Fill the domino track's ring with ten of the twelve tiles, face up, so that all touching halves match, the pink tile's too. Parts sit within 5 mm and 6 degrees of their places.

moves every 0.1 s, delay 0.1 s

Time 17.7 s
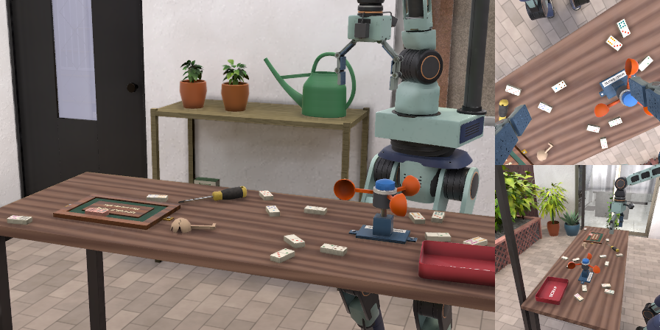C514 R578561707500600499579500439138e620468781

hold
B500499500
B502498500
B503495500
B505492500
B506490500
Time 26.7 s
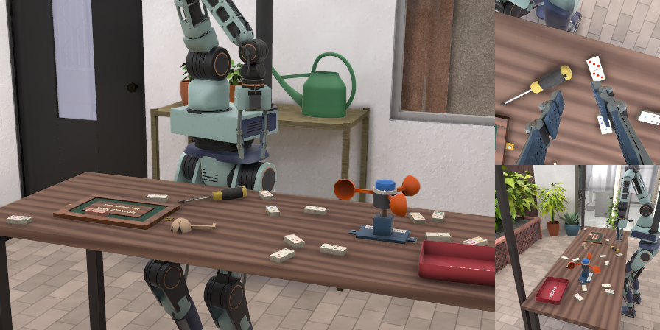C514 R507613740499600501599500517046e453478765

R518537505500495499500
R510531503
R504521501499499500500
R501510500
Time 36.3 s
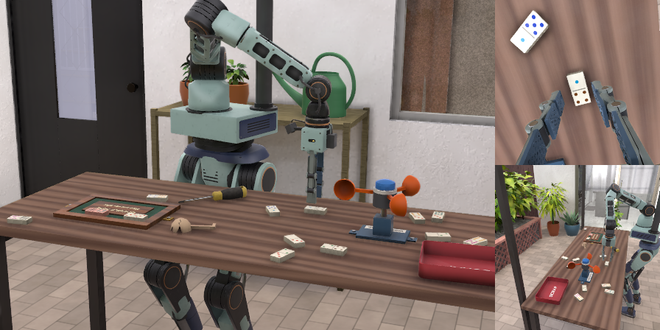C514 R548633707499600500537500593046e475518725

R500503500
R500501500500499500500
hold
hold
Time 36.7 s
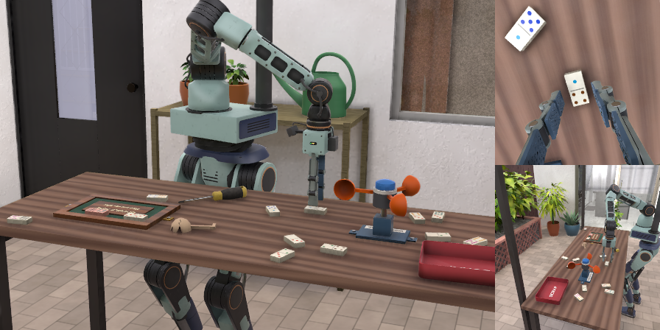C514 R548634707500600500536500593046e475518725

hold
R499507500
R499513500
R499513500
R500509500
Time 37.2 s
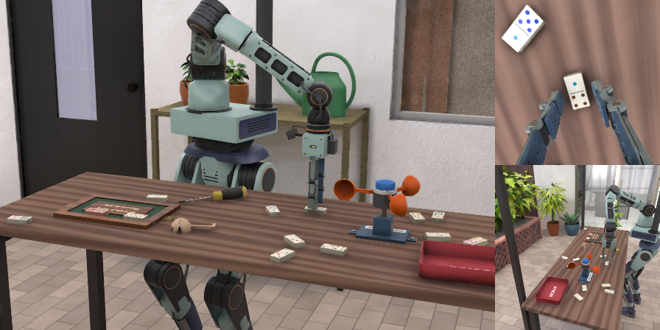C514 R548637707500600500536500593046e476520724

R500505500
hold
hold
R500500500500501500460
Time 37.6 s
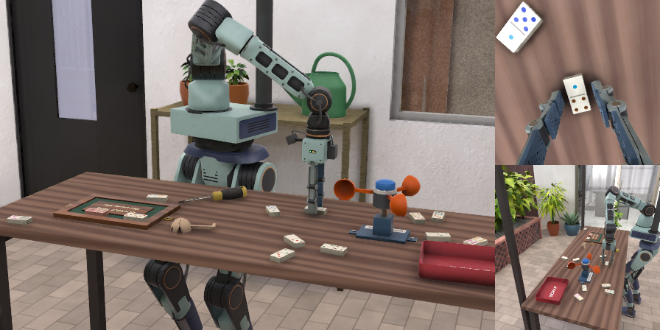C514 R548639707500600500536500593046e476521724

R500500500500500500460
R500500500500500500460
R500499500500500500464
hold
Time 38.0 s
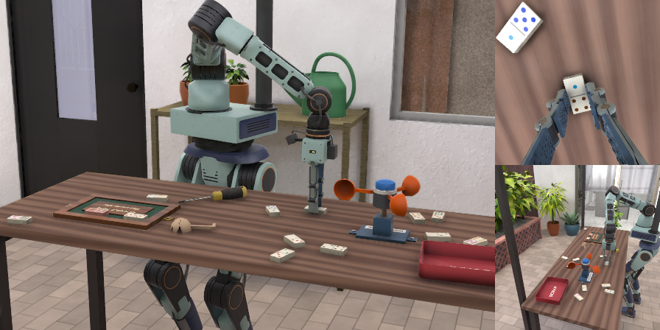C514 R547639707500600500536500593027e476521724

hold
hold
R500494500
R499487500
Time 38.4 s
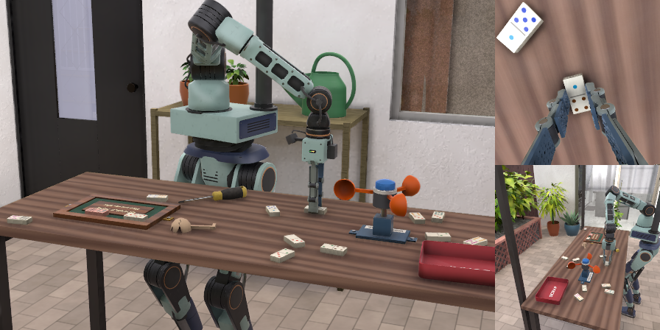C514 R548638707500600500536500593027e476520724

R490477501
R478472502e474479509
R463476503e463479511
R452486504e459480514
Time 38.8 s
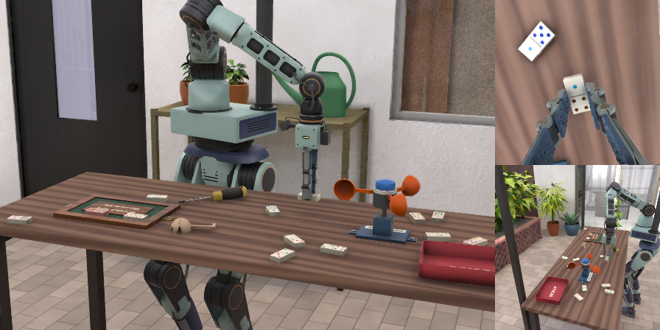C514 R538628708500600499536501593027e466512728

R447494505e458483516
R446498505e459485517
R446500505e461487518
R446500505e462488521
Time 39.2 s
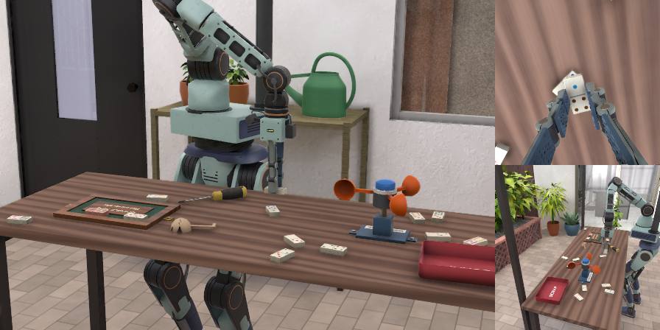C514 R517626710500600500536500593027e452506734

R446500505e463490522
R446500505
R446500505
R446500505500500500500
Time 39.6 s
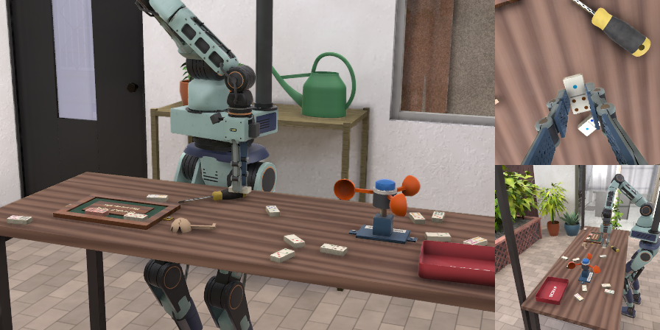C514 R493626712500600500536500593027e435501744

R446500504e467496529
R445500504e468498530
R445500505e472498531
R446500505e475499531
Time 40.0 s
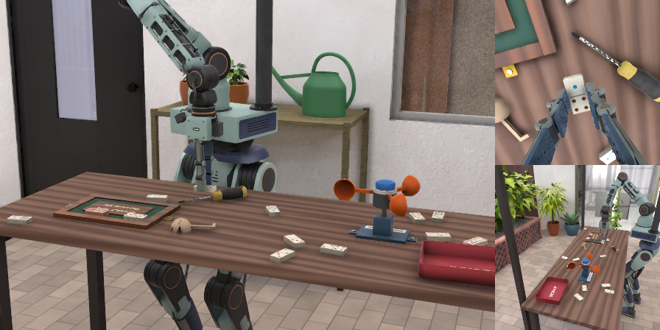C514 R469626714501600500536500593027e421499757

R446500505
R446500505
R446500505
R447502504e480507527
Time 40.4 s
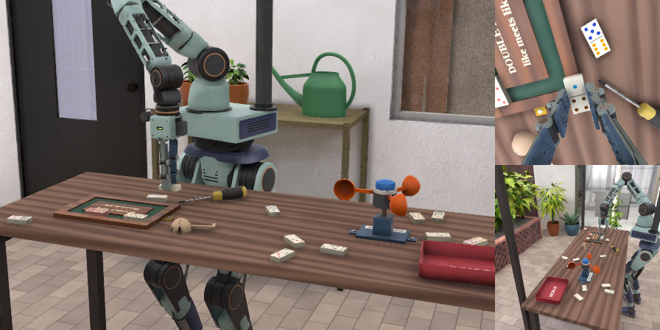C514 R445626716500600500536500593027e410499772

R448504504
R454507504
R466510503
R478511502
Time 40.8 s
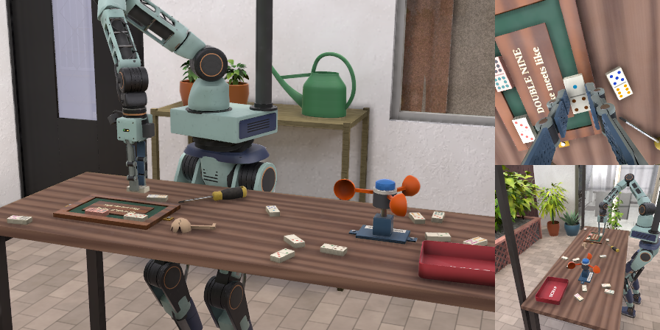C514 R422629719500600500536500593027e401504784

R489509501
R496505500
hold
hold
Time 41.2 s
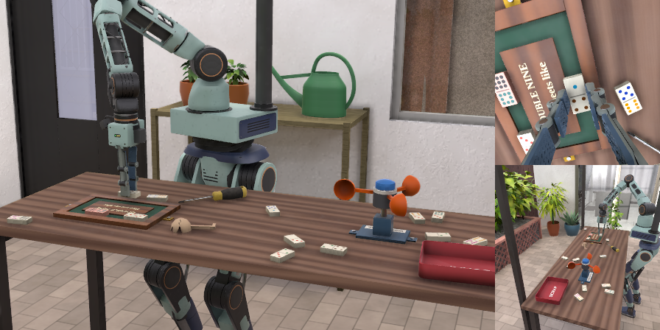C514 R419632719500600500536500593027e400505784

hold
R500504500
R499508499
R499511499
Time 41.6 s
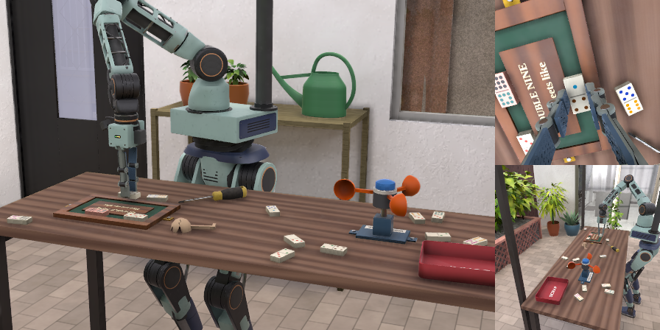C514 R419633719500600500536500593027e400505783

R500510500
R501508500500501500500
R501506501
R500503500500500500500e496505500
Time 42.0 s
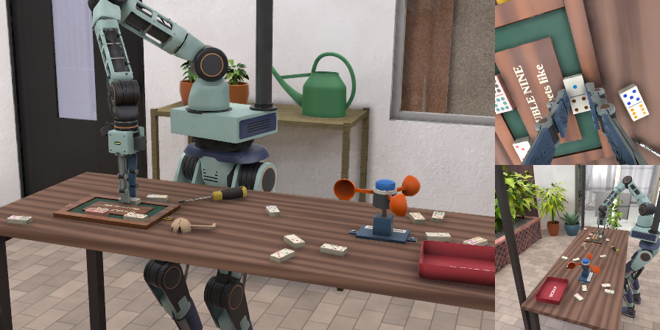C514 R419637719500600500537500593027e399508781

Re497504501
hold
hold
R500500500500500500519
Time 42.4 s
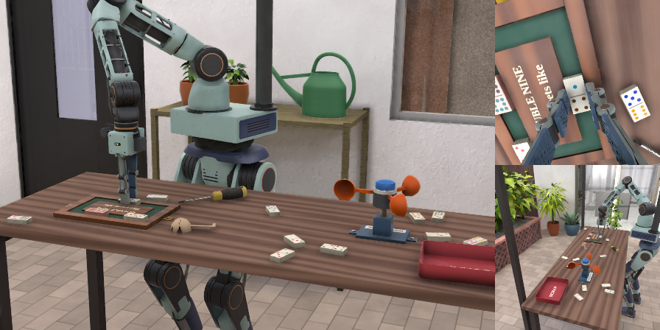C514 R419637719500600500537500593027e398509781

hold
hold
hold
R500499500
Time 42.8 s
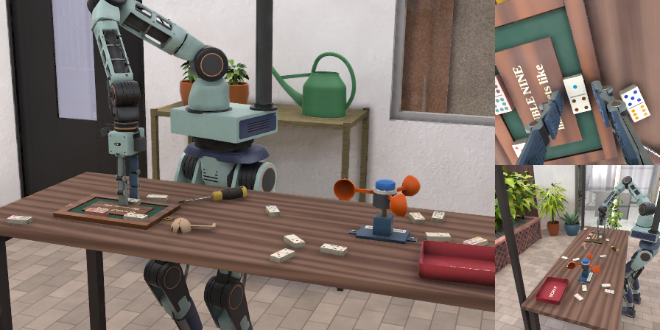C514 R419637719500600500537500593046e398509781

R500494500
R502488502500499500500
R511484511500495500500
R523483520500490500500
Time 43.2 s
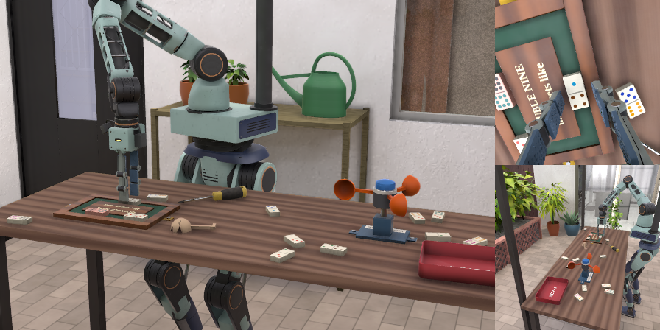C514 R421633720500600500534500594046e400505783

R531490527500487500500
R533498529500487499500e507489507
R527506524501489499500e502497501
R518510516501492499500
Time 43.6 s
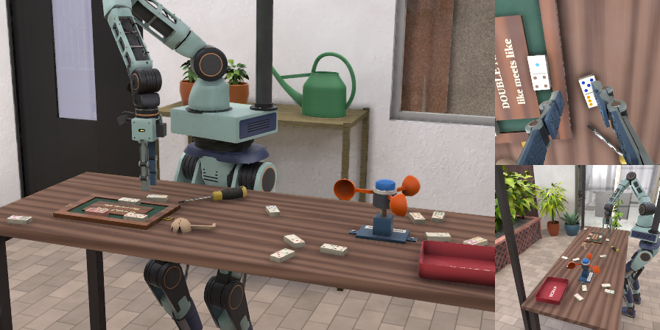C514 R433631731500600499517501598046e403499786

R510509508501496499500
R504505502
R500502500500499500500
R499500500
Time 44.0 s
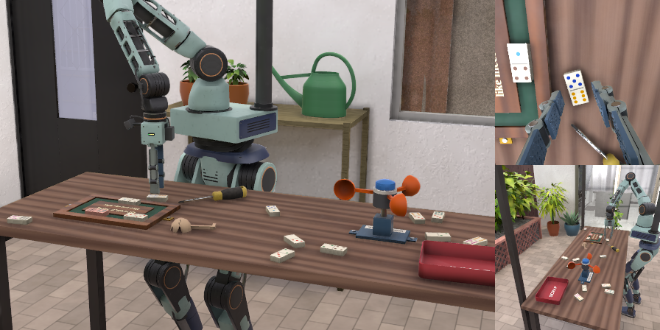C514 R437634734500600500511500599046e404500784

hold
hold
R500507500
R500513500
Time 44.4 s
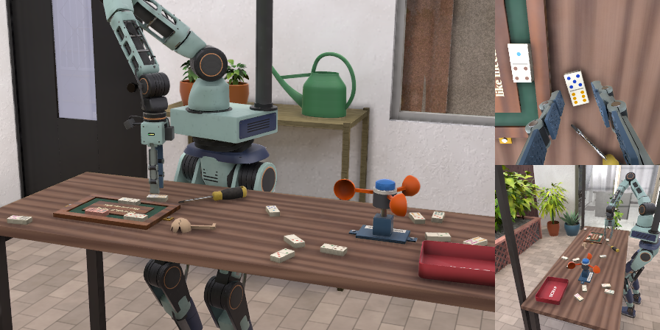C514 R437634734500600500511500599046e404500785

R500513500
R500510500
hold
R500502500
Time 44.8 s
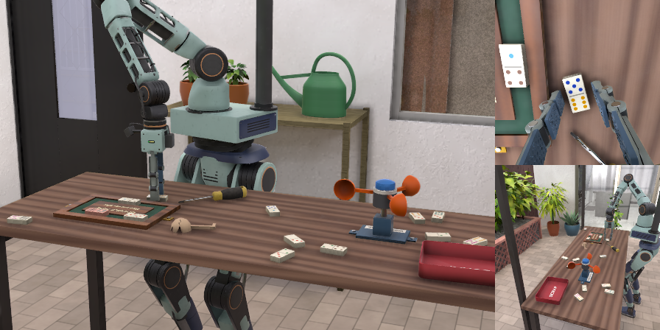C514 R436639734500600500511500599046e402503781

R500500500
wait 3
R500500500500500500460
R500500500500500500460
R500500500500500500460
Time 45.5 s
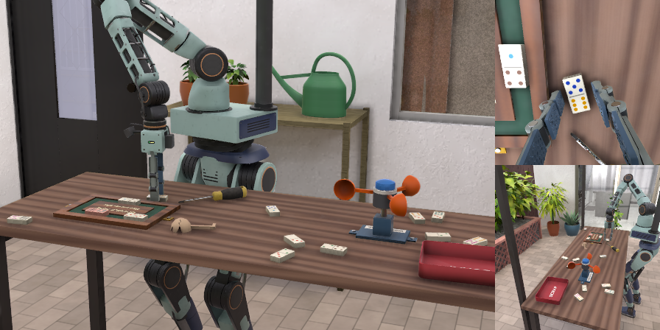C514 R436639734500600500511500599046e402503781

R500500500500500500462
hold
hold
R500497500
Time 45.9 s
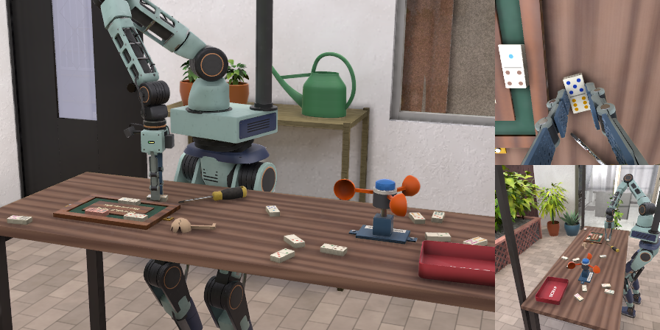C514 R436639734500600500511500599027e402503781

R500492500
R496485499500505500500
R490479498500513500500e505487517
R483479496500522500500e504488519
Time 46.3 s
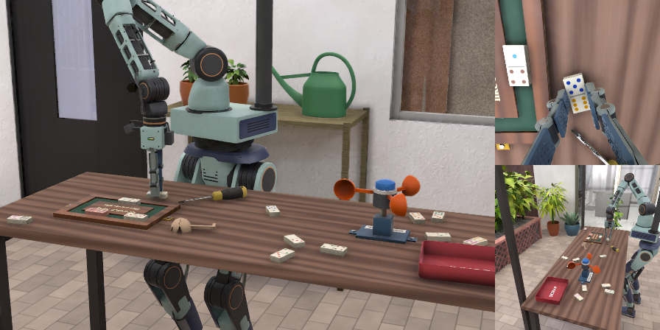C514 R435635734500600500517500599027e404499785

R476485494500530500500e503491515
R472492493500534500500e503495509
R471496494500535500500e502497505
R472498494500535500500e502498502
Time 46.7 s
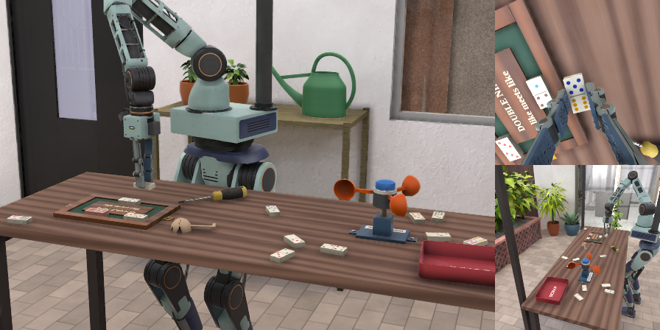C514 R426629732500600500553500585027e405497790

R473499493500534501500e501499500
R472500493500534501500e501500498
R472500494500534501500e501500497
R472500494500535501500
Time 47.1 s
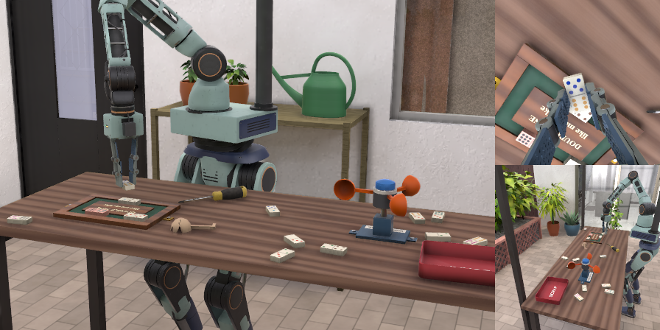C514 R412629729500600500592500540027e405496790

R472501494500535501500
R473502494500533500500
R476504495500530500500
R480505496500525501500
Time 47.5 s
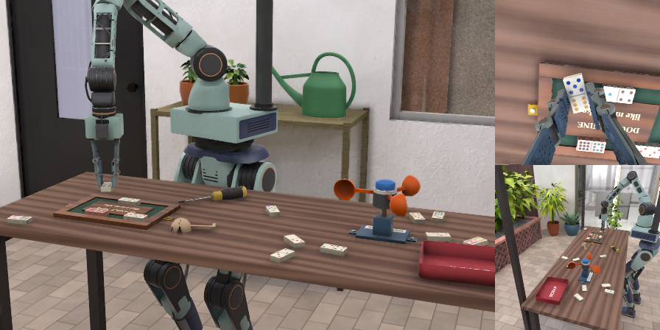C514 R402629726500600500600500494027e405497788

R485505496500519501500
R491505497500512501500
R495504499500506500500
hold
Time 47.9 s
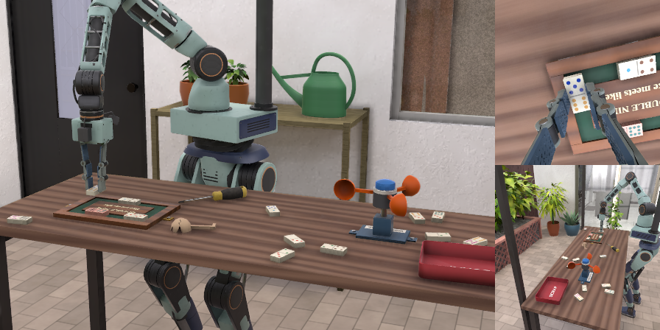C514 R395631725500600500594500465027e404499785

hold
R500500500
hold
hold
R500504499e496504501
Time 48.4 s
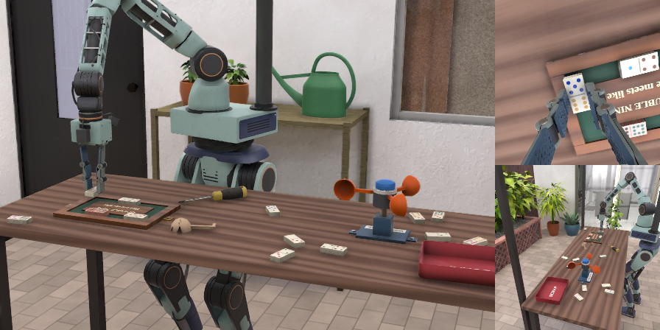C514 R394632725500600500593500463027e404499785

R499508499
R499510500500501500500
R500510500
R500508500
